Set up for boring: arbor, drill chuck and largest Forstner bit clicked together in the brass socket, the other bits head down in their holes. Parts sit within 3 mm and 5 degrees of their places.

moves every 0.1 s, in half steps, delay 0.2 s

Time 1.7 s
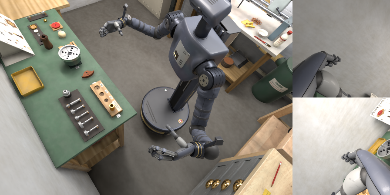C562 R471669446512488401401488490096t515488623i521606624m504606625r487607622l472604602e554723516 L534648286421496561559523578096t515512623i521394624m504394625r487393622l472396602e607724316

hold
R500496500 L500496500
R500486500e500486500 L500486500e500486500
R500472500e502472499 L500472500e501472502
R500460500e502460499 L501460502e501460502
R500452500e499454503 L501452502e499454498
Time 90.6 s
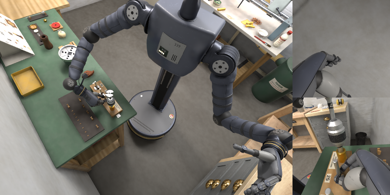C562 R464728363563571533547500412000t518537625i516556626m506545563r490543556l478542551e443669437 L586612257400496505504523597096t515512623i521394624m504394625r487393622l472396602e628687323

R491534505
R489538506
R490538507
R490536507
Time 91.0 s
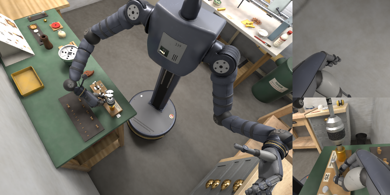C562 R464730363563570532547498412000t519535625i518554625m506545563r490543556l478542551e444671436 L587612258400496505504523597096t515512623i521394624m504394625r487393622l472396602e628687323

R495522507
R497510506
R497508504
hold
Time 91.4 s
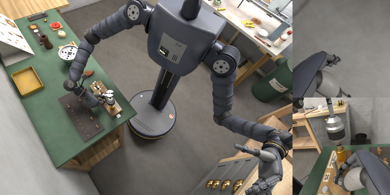C562 R464730363563570532547498412000t518535625i517554625m506545563r490543556l478542551e444671436 L586612257400496505504523597096t515512623i521394624m504394625r487393622l472396602e628687323

hold
hold
R495508503t499510497i501493497
R495506503t499503499i500498499
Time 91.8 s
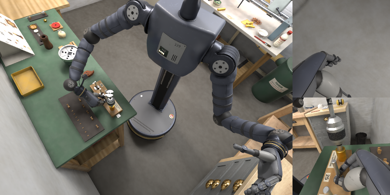C562 R464729363563570533547499412000t518535625i517555625m506545563r490543556l478542551e443670437 L586612257400496505504523597096t515512623i521394624m504394625r487393622l472396602e628687323

R495502503t500499500i500501500
R495498503t500497500i500502500
R493490499t500496500i500503500
R489480497t500495500i499503500
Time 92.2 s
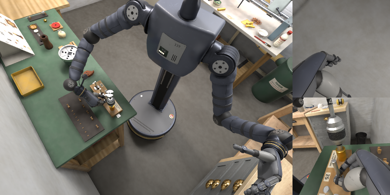C562 R464729363563571533547500412002t518534625i517557626m506545563r490543556l478542551e443670437 L586612257400496505504523597096t515512623i521394624m504394625r487393622l472396602e628687323

R486466494t499494500i499508500m500498503r500498503l500499503
R481450490t498496500m500497505r500499503
R473428492i499505500m500500506r500498507l501498506
R467412497m500500504r500500504l501499503
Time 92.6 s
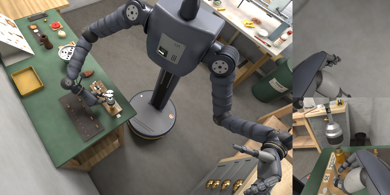C562 R462724362562571533547500412010t517528625i516563626m506544565r490542558l478541552e442668437 L585612257400496505504523597096t515512623i521394624m504394625r487393622l472396602e628687323

R468404508r500499503e481466515
R471402518t499498500i500502500m500500502r500500502l500500502
R475402526t499489500i500511500m500500502
R477402530t500482500i500518500m500500502r500500502
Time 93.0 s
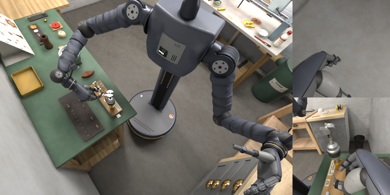C562 R455705362562571533547500412013t516527625i515566626m506543569r490541562l479539556e438661439 L585612257400496505504523597096t515512623i521394624m504394625r487393622l472396602e628687323

R479404533m500500502r500500502l501500502
R480406535t500491499m500501503
R481414533r500499501
R484426526
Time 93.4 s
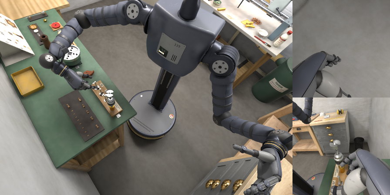C562 R450684369562571533547500412038t515511625i515583626m506543572r490541565l479539559e434651446 L585612257400496505504523597096t515512623i521394624m504394625r487393622l472396602e628687323

R487446518m500500501
R492464511
R496484505
hold
